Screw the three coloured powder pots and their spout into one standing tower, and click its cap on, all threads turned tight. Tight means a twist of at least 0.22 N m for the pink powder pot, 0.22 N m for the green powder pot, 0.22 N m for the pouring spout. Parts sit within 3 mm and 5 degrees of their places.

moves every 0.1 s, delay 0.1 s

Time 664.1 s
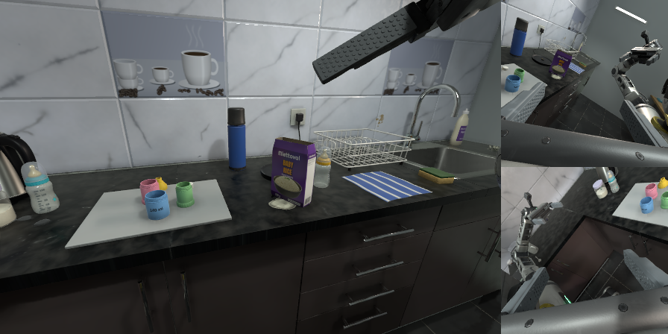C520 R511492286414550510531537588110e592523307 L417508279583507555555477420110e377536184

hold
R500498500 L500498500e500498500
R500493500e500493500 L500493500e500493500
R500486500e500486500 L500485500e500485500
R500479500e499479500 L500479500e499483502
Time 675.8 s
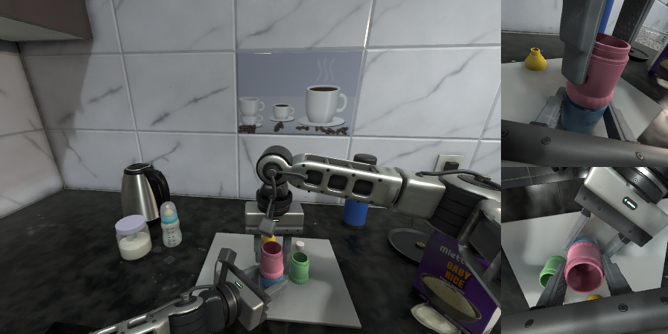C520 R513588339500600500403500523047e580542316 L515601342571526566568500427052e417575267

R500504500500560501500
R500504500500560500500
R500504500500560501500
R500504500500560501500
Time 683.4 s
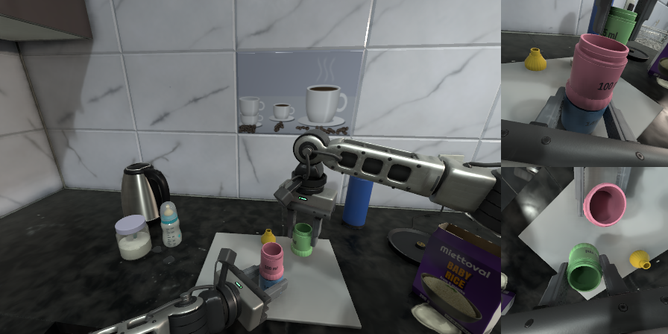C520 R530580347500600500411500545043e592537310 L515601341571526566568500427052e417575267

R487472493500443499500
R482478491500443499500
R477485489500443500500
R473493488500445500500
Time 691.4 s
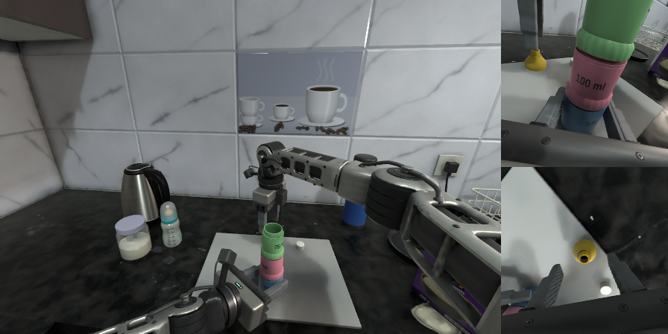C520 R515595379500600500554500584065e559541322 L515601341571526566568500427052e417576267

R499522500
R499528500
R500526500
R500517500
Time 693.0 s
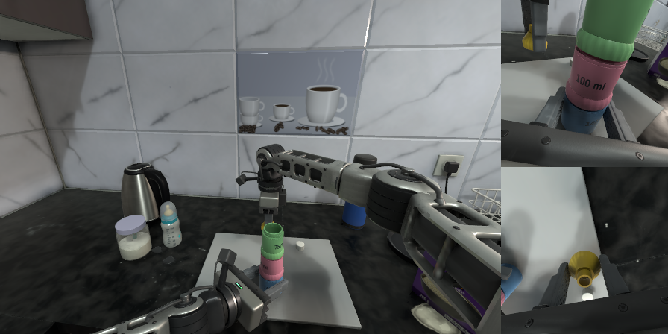C520 R515592377500600501493499600043e561539322 L515601341571526566568500427052e417576267

R500450488499441499500e506475497
R500450487500441500500e506474497
R499454485500441500500
R499459482499441500500
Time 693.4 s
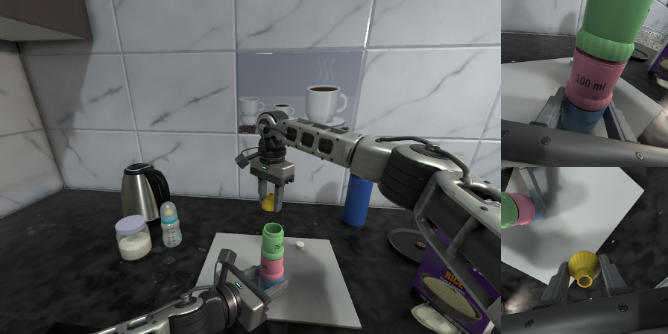C520 R515573373500600501426499567043e563531321 L515601341571526566568500427052e417576267

R499467476499441499500
R499475469500441499500
R498485462500441500500e521490493
R498493456499441500500e523492492
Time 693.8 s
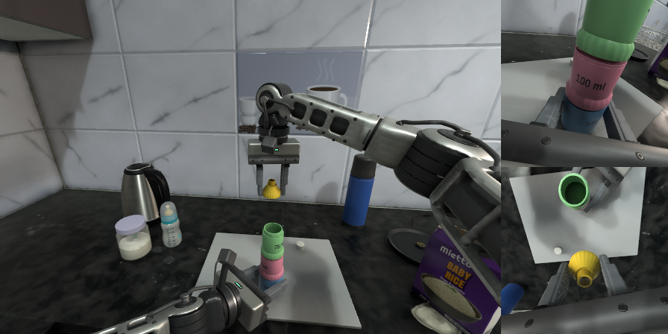C520 R514560361500600501401500486043e567526319 L515601341571526566568500427052e417576267

R498501453499443500500e523500493
R498505454499446500500e518504495
R498510466499461500500
R499514482499479500500
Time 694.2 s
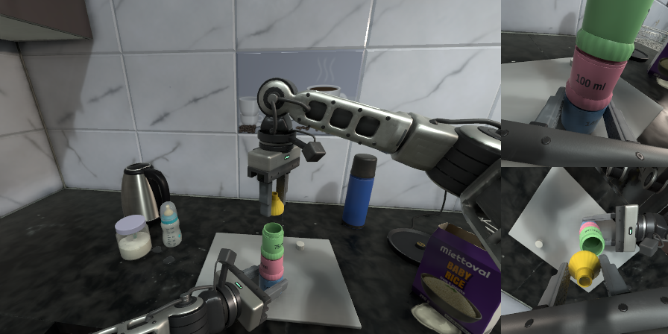C520 R513560341500600501445501416043e578525315 L515601341571526566568500427052e416575267

R499511493499492500500
hold
hold
R500501501500500500500
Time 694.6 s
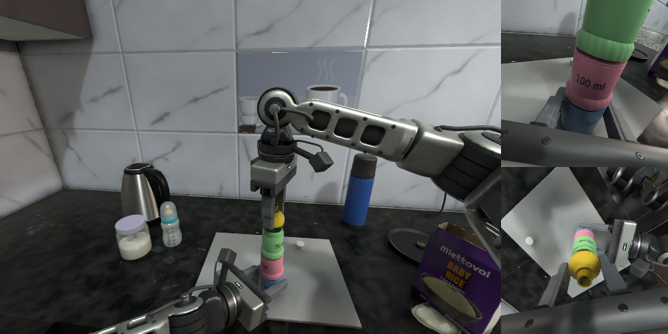C520 R513563339500600500452500413043e579526315 L515601341571526566568500427052e417575267

hold
hold
R500504500
R500508500500499500500
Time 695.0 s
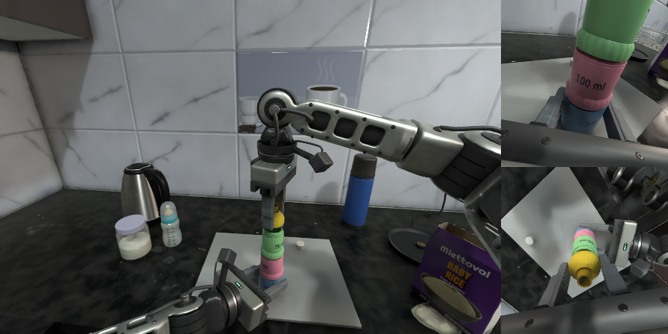C520 R513563339500600500452500412043e579526315 L515601341571526566568500427052e417575267

R501511500500498500500
R501510500
R500509500
R500507500
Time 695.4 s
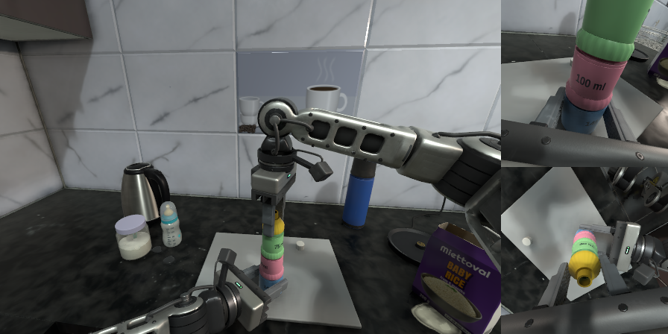C520 R513567339500600500453500412043e579528315 L515601341571526566568500427052e417575267

R500506501
hold
hold
R500506501500519500500
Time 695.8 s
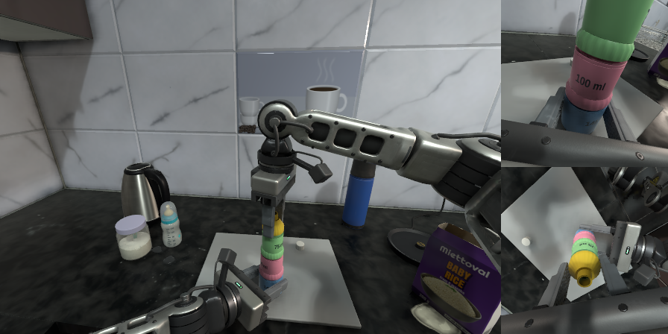C520 R513568339500600500453500412043e579528316 L515601342571526566568500427052e417575267

R500506500500540500500
R500506500500553500500
R500506501500558500500e501496499
R500506501499560500500e501495499
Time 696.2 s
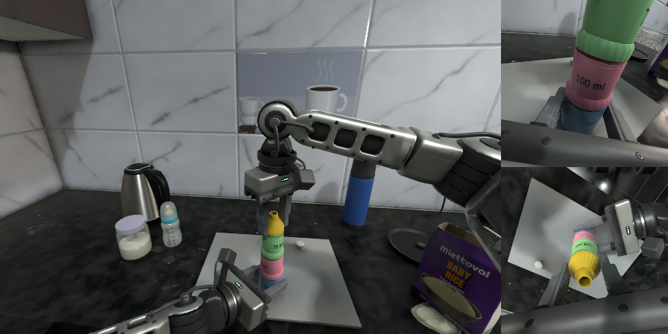C520 R513568339500600501412500452043e580528316 L515601342571526566568500427052e417575267

R500506501499560500500e501496499
R500505501500560500500
R500505501500561500500
R500505501500561500500
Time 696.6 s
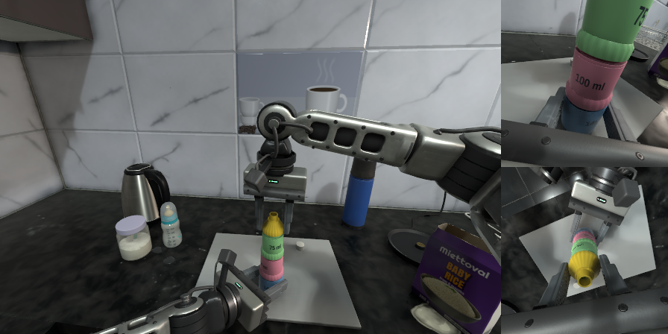C520 R513568339500600500407500536043e580526315 L515601342571526566568500427052e417576267

R500505501500561500500
R500505501500561500500e501495498
R500505501500561500500e501494498
R500505501500560500500e500496499
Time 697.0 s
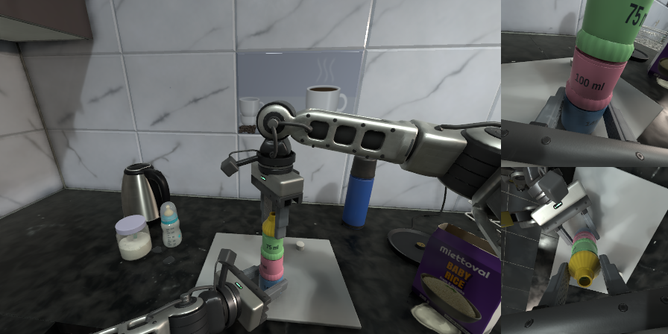C520 R513568339500600500469500595043e580524315 L515601342571525566568500427052e417576267

R500505501500560500500e501497499
R501504501500561501500e501498499
R501504501500561500500e502496498
R501504501500561500500e501495498
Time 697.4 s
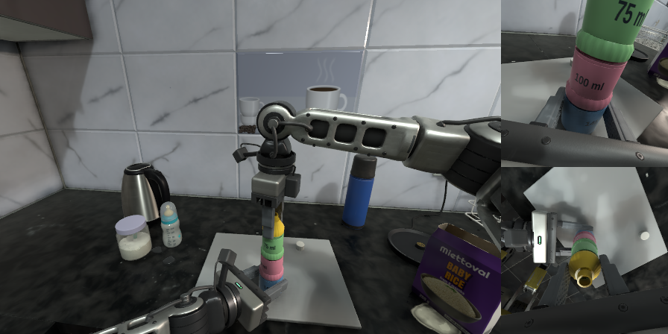C520 R513568339500600500553500585043e580522314 L515601342571526566568500427052e417576267

R500504501500561500500e501495498
R501504501500561500500
R501504501500560500500
R501504501500560500500
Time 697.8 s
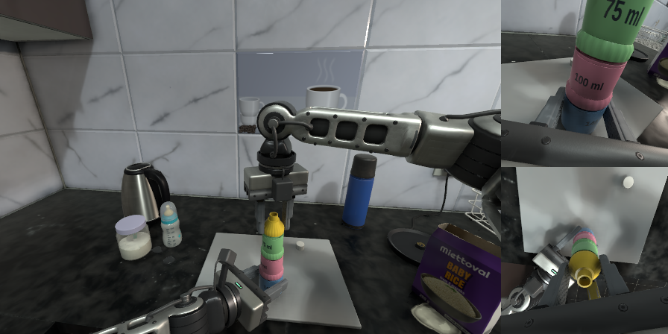C520 R513568339500600500599500513043e580520313 L515601342571526566568500427052e417576267

R500504500500561500500
R500503500500561500500e500493498
R500503500500561500500
R500503500500561500500
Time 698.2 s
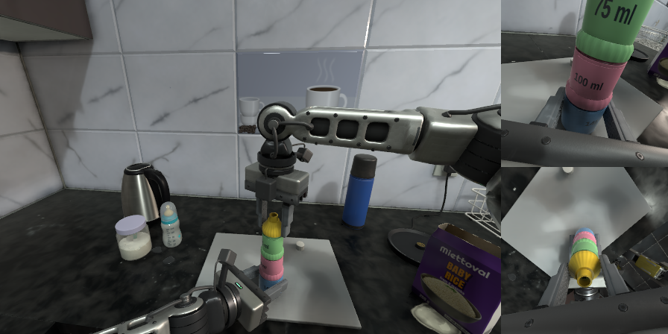C520 R513569339500600500573500432043e580518313 L515601341571526566568500427052e417576267

R500503500500559500500
R500503500500552500500e499493497
R500503500500542500500
R500503501500525500500
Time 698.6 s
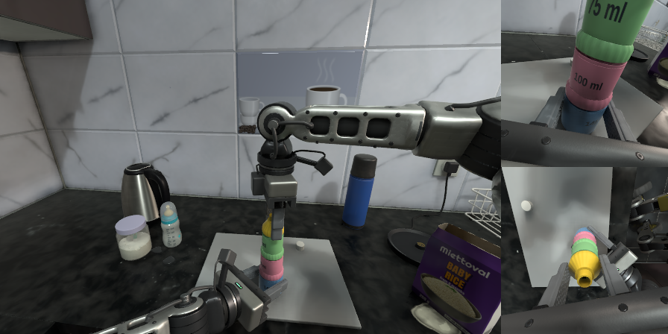C520 R513568339500600500496500400043e580514311 L515601341571526566568500427052e417575267

R500503501500509500513
hold
hold
R500500500
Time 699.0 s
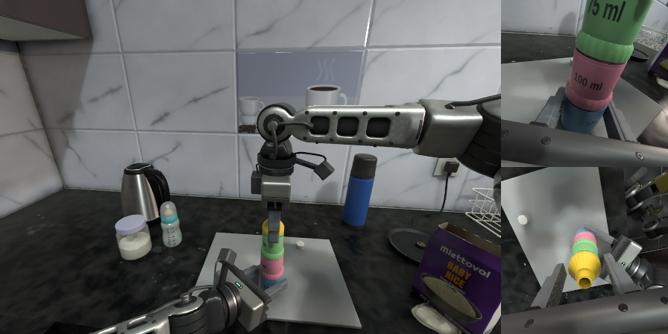C520 R513569339500600500489500401056e580514311 L515601341571526566568500427052e417575267

R500499500500497500500
R500499501500481500500
R500499501500462500500
R500499500500449500500
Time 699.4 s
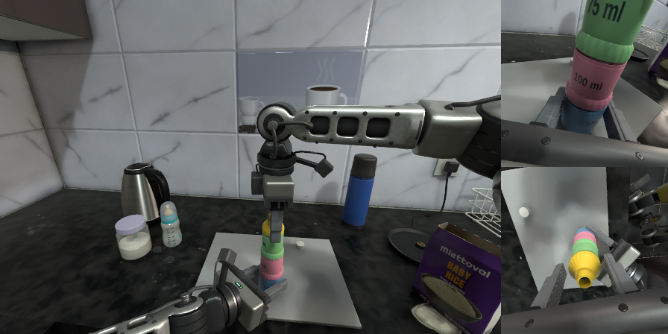C520 R513569339500600500517500401056e580516312 L515601341571526566568500427052e417575267

R500499500500443500500
R500499500500441500500e501503501
R500500500500441500500
R500500500500440500500
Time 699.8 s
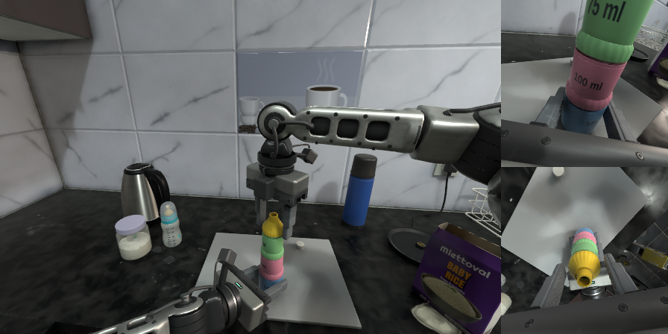C520 R513568339500600500579500438056e580518312 L515601341571526566568500427052e417576267

R500501501500440500500
R500500501500440500500
R500500500500440500500e500503501
R500500500500441500500
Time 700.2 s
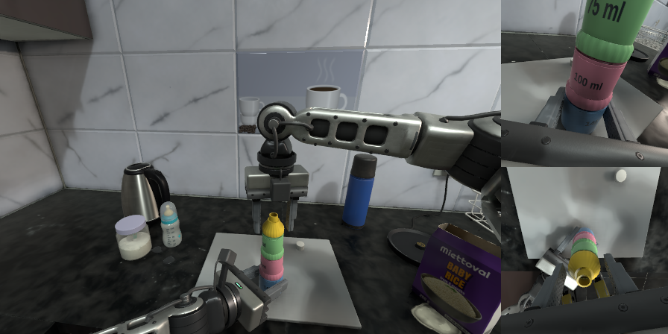C520 R513568339500600500595500532056e580521313 L515601341571526566568500427052e417576267

R500500500500441500500
R500501500500440500500
R500501501500440500500
R500500501500440500500e500503501
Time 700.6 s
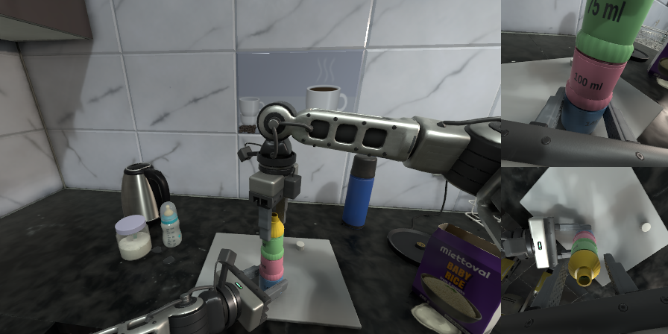C520 R513569339500600500536500593056e580523314 L515601341571526566568500427052e417576267

R500500500500440500500
R500500500500440500500
R500501500500440500500
R500500501500441500500
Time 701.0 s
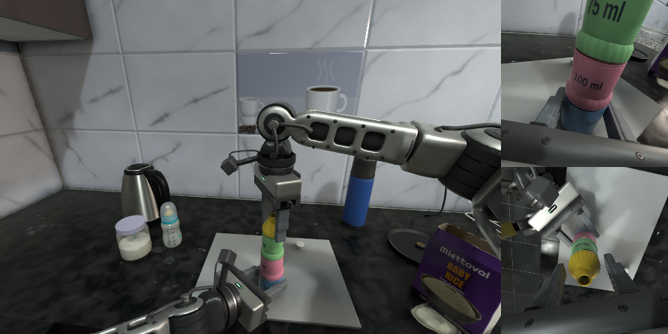C520 R513569339500600500450500587056e580525315 L515601341571526566568500427052e417576267

R500500500500441500500e500501500
R500500500500440500500
R500500500500440500500
R500501500500440500500
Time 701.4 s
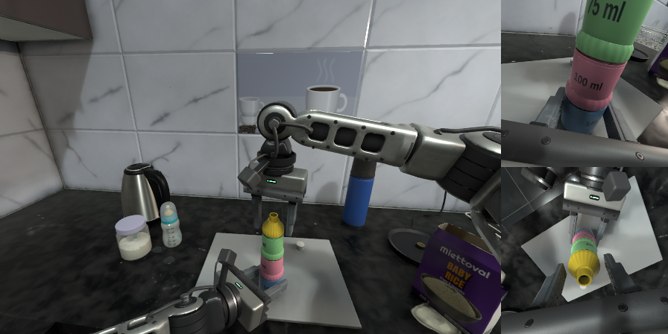C520 R513568339500600500404500528056e580526315 L515601341571526566568500427052e417576267

R500500500500440500500
R501501500500440500500e499503501
R500500501500442500500
R500500500500449500500
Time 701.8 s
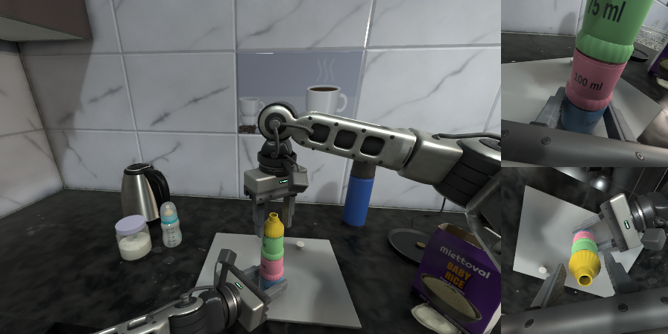C520 R513568339500600500423500436056e580529315 L515601341571526566568500427052e417576267

R500500500500459499500
R500500500500476500500
R500501501500491500481
hold
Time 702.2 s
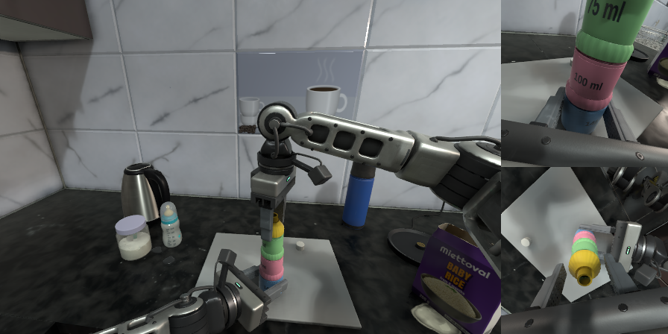C520 R513568339500600500454500411053e579530316 L515601341571526566568500427052e417576267

hold
hold
R500501500500501500492
hold
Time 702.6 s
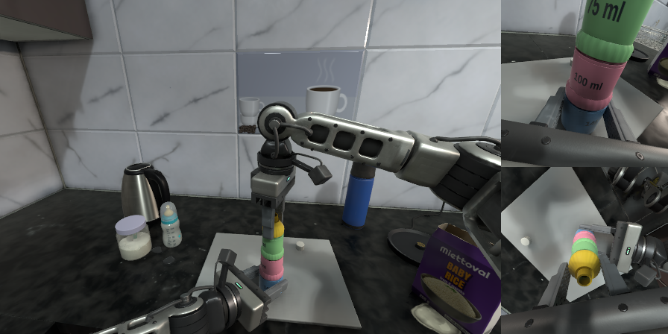C520 R513568339500600500454500411043e579530316 L515601341571526566568500427052e417576267

hold
hold
R500501501500519500500
R500501501500540500500e500495499
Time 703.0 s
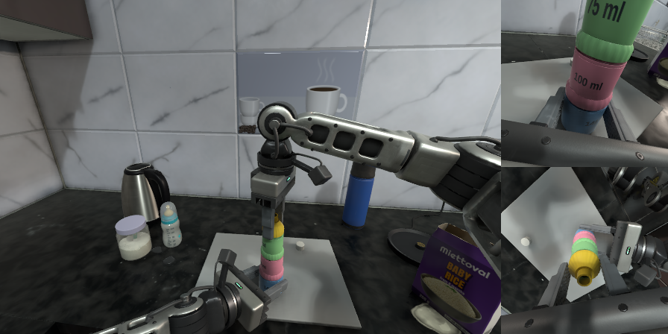C520 R513568339500600500451500413043e579530316 L515601341571526566568500427052e417576267

R500501501500552500500
R500501500500557500500
R500501500500559500500
R500501500500560500500e502494498
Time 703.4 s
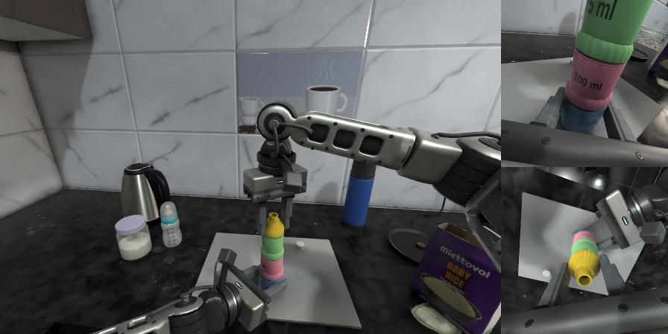C520 R513568339500600500404500472043e579528315 L515601341571526566568500427052e417575267

R500501501500560500500
R500501501500560500500
R500501501500560500500
R500501500500559500500
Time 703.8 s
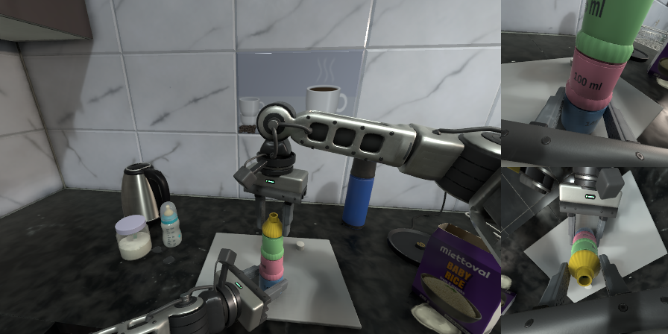C520 R513569339500600500424501565043e580526315 L515601341571526566568500427052e417575267

R500501500501559500500e502494498
R500501500501560500500
R500501501500560500500
R500501501500560501500
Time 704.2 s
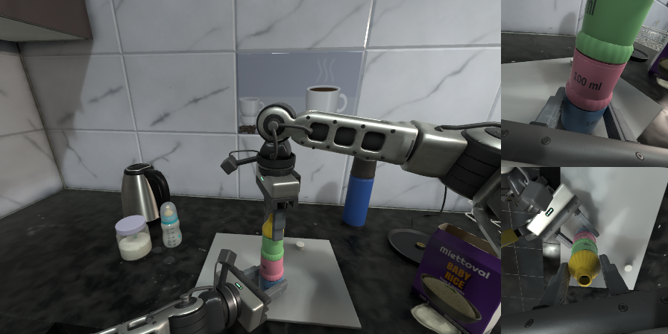C520 R513569339500600500501500600043e580524315 L515601341571526566568500427052e417576267

R500501501500560500500e501494498
R500501500500560500500
R500501501501560500500
R500501501500560500500
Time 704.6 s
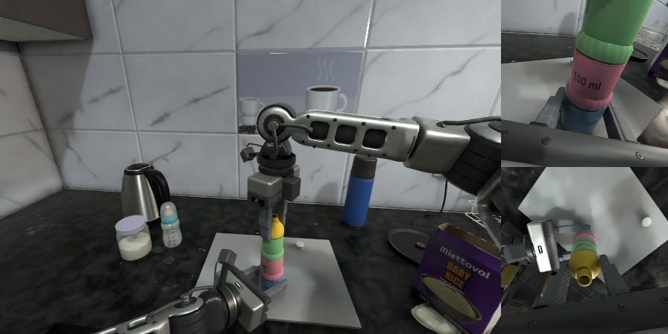C520 R513569339500600500578500563043e580522314 L515601341571526566568500427052e417576267

R500501501500560500500e500494498
R500501500500560500500
R500501500500559500500
R500501500500559500500
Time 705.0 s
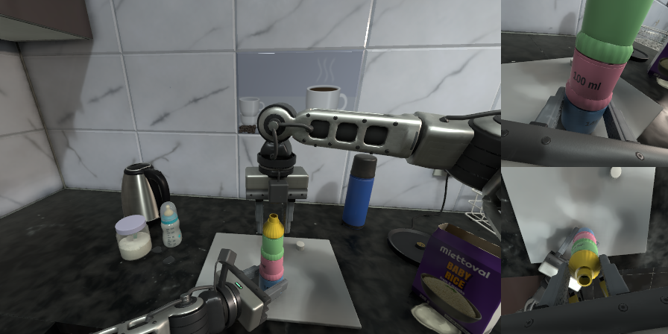C520 R513569339500600500598500480043e580520313 L515601341571526566568500427052e417576267

R500501500500560500500e499492498
R500501501500560500500
R500501501500560500500
R500501501500559500500
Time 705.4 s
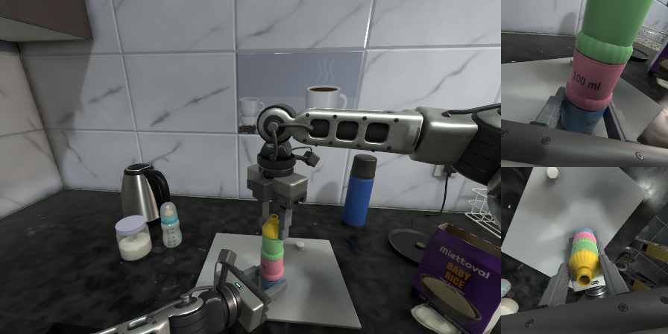C520 R513569339500600500557500418043e580518312 L515602341571526566568500427052e417576267

R500501500500551500500
R500501500500541500500e499493497
R500501501500524500500
R500501501500509500513
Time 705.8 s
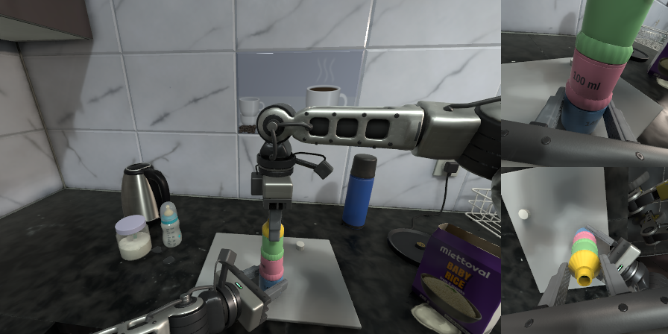C520 R513569339500600500492500400043e580515312 L515601341571526566568500427052e417575267

hold
R500500500
hold
R500499500500496500500
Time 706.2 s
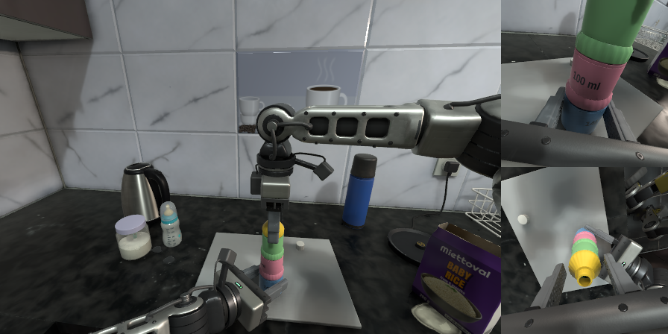C520 R513569339500600500489500401056e579515311 L515601341571526566568500427052e417575267

R500500500500480500500
R500500501500462500500
R500501500500449500500
R500501500500443500500
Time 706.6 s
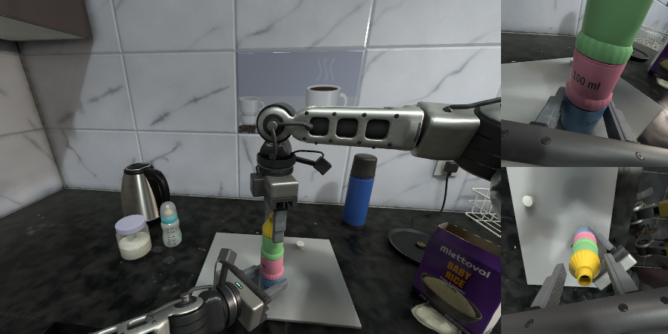C520 R513569339500600500527500404056e580516312 L515601341571526566568500427052e417575267

R500501500500441500500
R500500500500441500500e500505502
R500500500500440500500
R500500501500440500500
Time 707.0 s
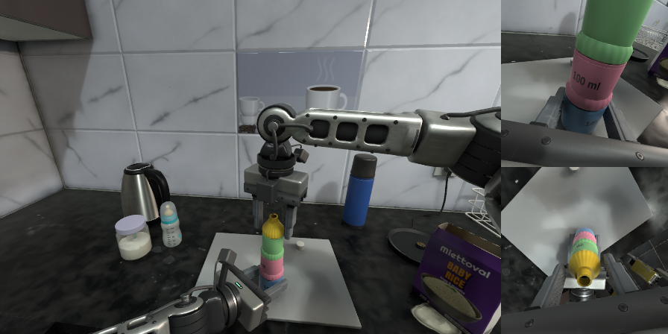C520 R513569339500600500595500468056e580520313 L515601341571526566568500427052e417576267

R500500501500440500500e500504501
R500500500500440500500
R500500500500440500500
R501501500500441500500
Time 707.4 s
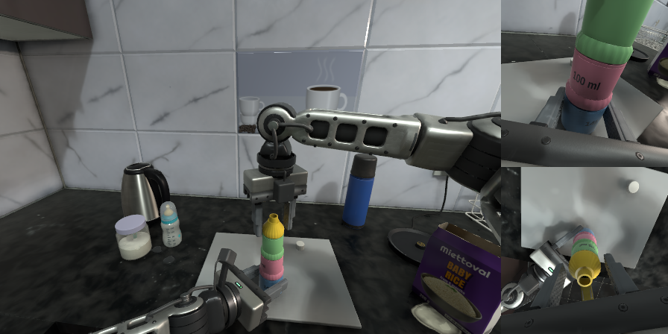C520 R513569339500600500590500543056e580521313 L515601341571526566568500427052e417575267

R501500500500441500500e500503501
R500500500500440500500
R499500500500440500500
R500501501500440500500
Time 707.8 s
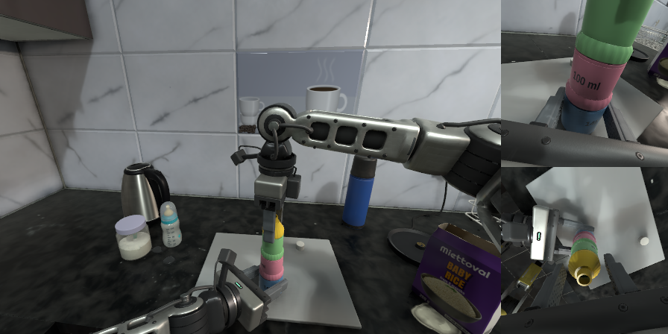C520 R513569339500600500514500599056e580524314 L515601341571526566568500427052e417576267

R500500501500440500500
R500500500500441500500e499502501
R500500500500441500500
R500500500500440500500
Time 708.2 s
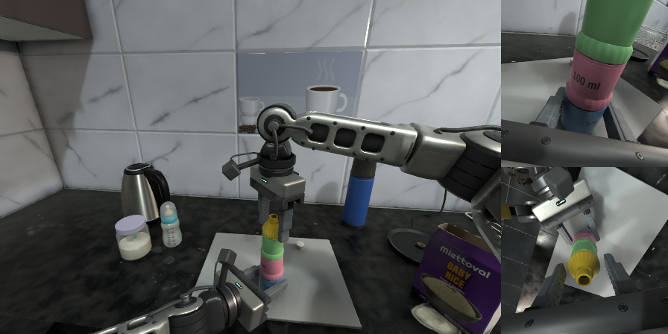C520 R513569339500600500441500581056e580526315 L515601341571526566568500427052e417576267

R500501500500440500500
R500501500500440500500e501502500
R500500501500440500500
R500500501500440500500
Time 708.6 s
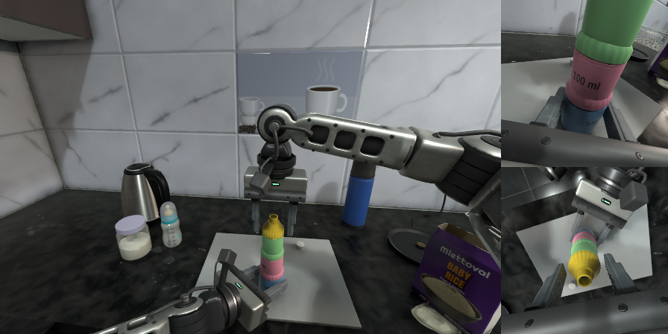C520 R513569339500600500400500506056e580527315 L515601341571526566568500427052e417576267

R500500500500440500500
R500500500500442500500
R500500500500449500500
R500500500500459500500e499498500
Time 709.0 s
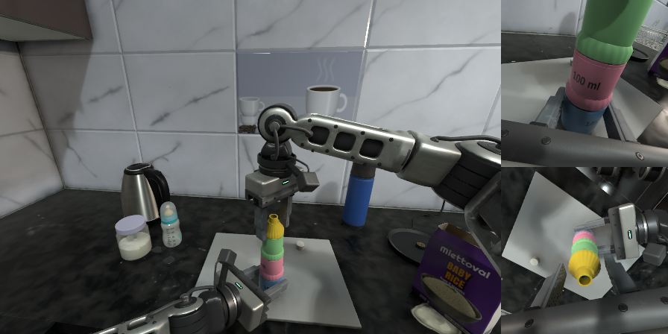C520 R513569339500600500436500423056e580530316 L515601341571526566568500427052e417576267

R500501500500476500500
R500500501500492500481
hold
hold
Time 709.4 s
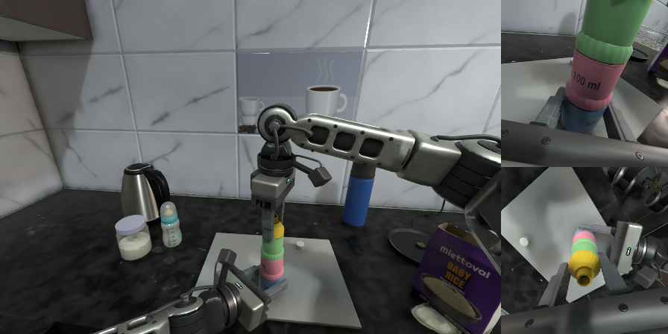C520 R513569339500600500454499411043e580529316 L515601341571526566568500427052e417575267

R500500500
R500500500501500500492
hold
R501500500500500500500
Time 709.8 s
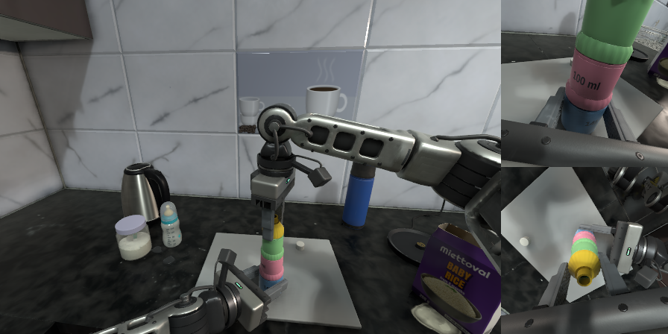C520 R513569339500600500454500411043e580529316 L515601341571525566568500427052e417576267

hold
hold
R500500501500513499500
R500500501500529499500
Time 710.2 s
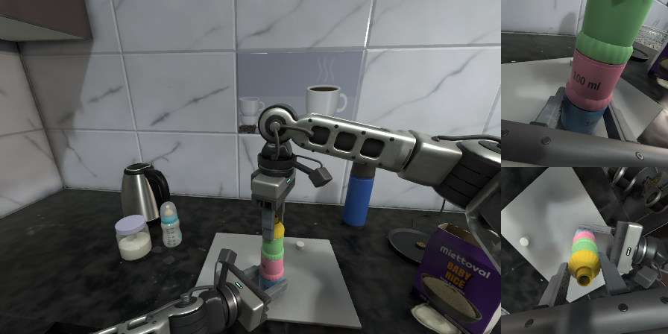C520 R513569339500600500448500415043e580529316 L515601341571526566568500427052e417575267

R500500500500544500500
R501500500500553500500
R500500500500558500500
R500500500500560500500e500494499
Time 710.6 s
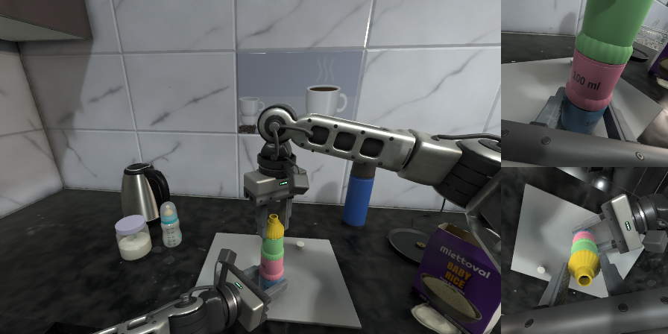C520 R513569339500600500404500471043e580528315 L515601341571526566568500427052e417576267

R500500500500560500500
R500500500500560500500
R500500500500560500500
R500500500500560500500
